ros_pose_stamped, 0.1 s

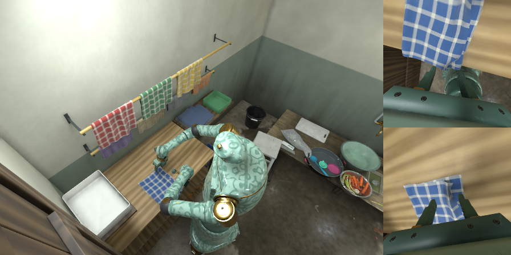R 498 -155 878, 17 15 -98, -53 -82 -21, 53. L 307 -32 879, 18 11 -98, -52 -83 -19, 53. Base. Camera 188 573 2275, 7 -64 -76, -99 -16 4
right_pose: {position: {x: 0.4979, y: -0.1549, z: 0.8779}, orientation: {x: -0.952, y: 0.285, z: -0.059, w: 0.095}}
right_gripper: {position: 0.0531}
left_pose: {position: {x: 0.3075, y: -0.0320, z: 0.8788}, orientation: {x: -0.954, y: 0.281, z: -0.072, w: 0.080}}
left_gripper: {position: 0.0529}
base: {forward: 0.0000, left: 0.0000, turn_left: 0.000}

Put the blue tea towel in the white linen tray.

right_pose: {position: {x: 0.4974, y: -0.1500, z: 0.8910}, orientation: {x: -0.956, y: 0.281, z: -0.052, w: 0.072}}
left_pose: {position: {x: 0.3079, y: -0.0279, z: 0.8920}, orientation: {x: -0.956, y: 0.281, z: -0.064, w: 0.058}}
